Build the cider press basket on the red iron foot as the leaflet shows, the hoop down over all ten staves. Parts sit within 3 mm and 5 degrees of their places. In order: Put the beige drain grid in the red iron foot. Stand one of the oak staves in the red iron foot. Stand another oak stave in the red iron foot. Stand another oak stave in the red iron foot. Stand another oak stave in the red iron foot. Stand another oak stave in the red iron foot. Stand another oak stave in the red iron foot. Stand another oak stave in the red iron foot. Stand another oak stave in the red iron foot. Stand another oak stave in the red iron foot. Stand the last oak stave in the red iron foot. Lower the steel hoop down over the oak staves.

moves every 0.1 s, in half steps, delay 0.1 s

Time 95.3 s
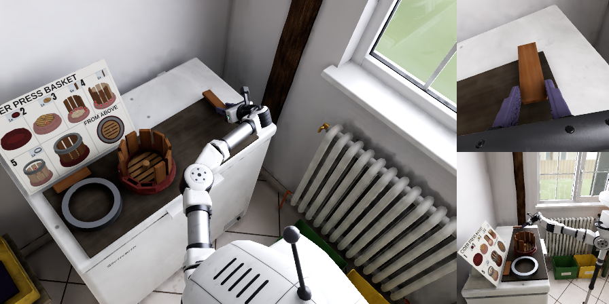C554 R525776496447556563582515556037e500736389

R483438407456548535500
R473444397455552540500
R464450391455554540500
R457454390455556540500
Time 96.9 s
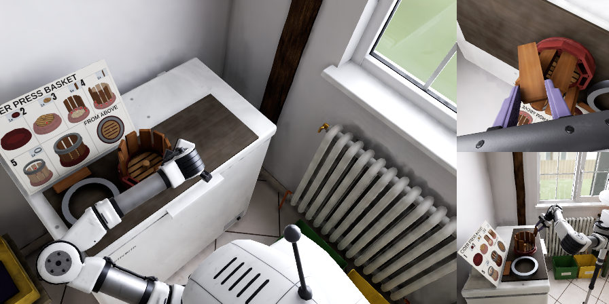C554 R482745410481579559456547423037e430715312

R425502434479588544500e481542374
R428512451480588542500e491542401
R439522476485580538500e494544438
R453526496489568531500
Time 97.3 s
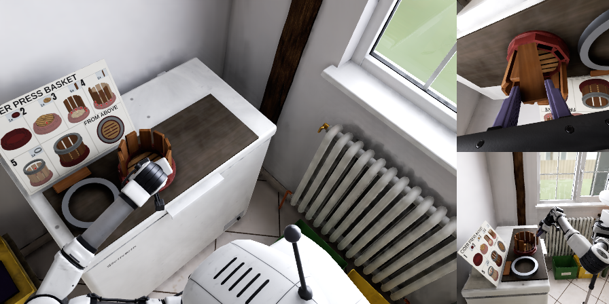C554 R467747399493582556409518462037e428724292

R469526509493550524500
R480520511496532516500
R492510509497516508500
hold
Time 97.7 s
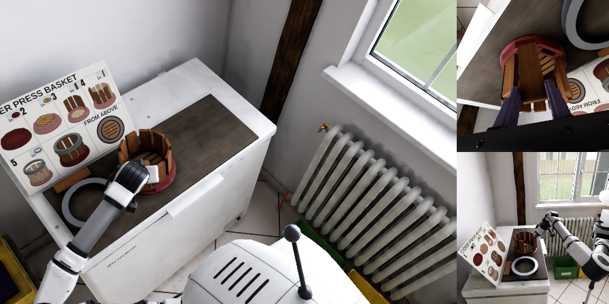C554 R462751401497584554401505487037e427729291

hold
hold
R500500514503500500500
R500500528
R500502528
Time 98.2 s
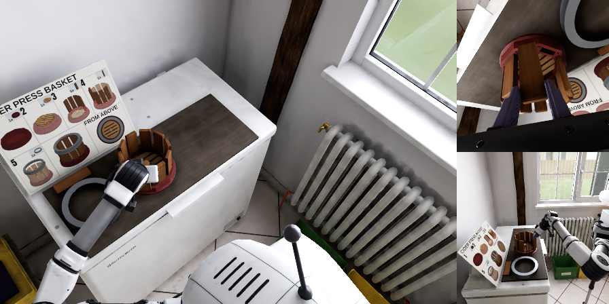C554 R463751403497583555401504488037e427729294

R497504520500498500500
R499510510
R501514504
R503522500500500503500
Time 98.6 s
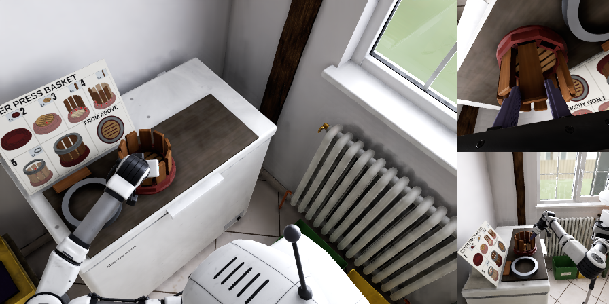C554 R462753407497583555401504487037e427729296

R503526500
R503528500500500503500
R503524500500500503500
R503514500
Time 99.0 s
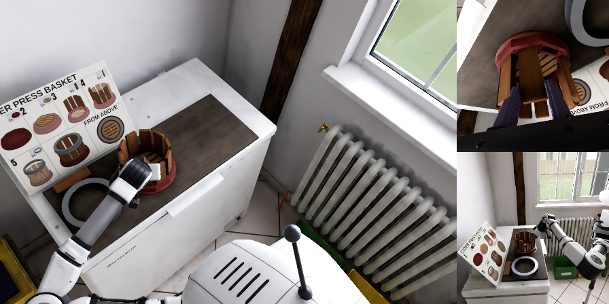C554 R463758407495583555401502487037e426730296

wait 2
R500500500500500500510
R500500500500500500504
hold
R500496497
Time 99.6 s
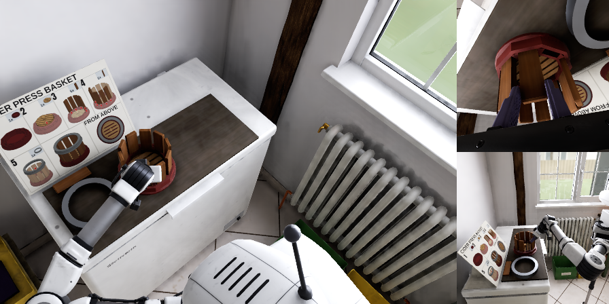C554 R463759407494583555401501487037e426731296

R500488492
R501478484500498497500
R497470480501492490506
R483472480501482476500
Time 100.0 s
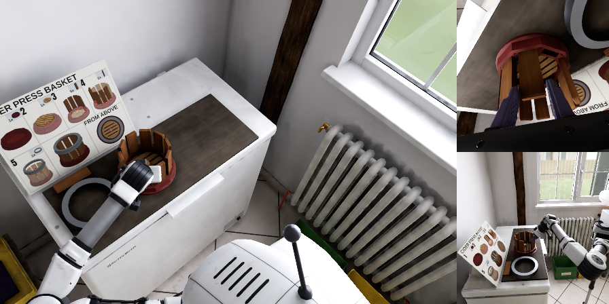C554 R463756404495583555401503486041e427729294

R463482480500468460500
R438498486498454442500
R414512493498442428500
R397528499494436421500
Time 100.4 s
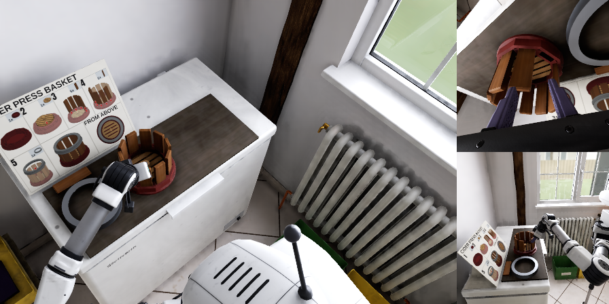C554 R454753401508583555415534461047e427738286

R385536502490436419500
R380540502486438421500
R380542502481440422500
R380546502477444424500
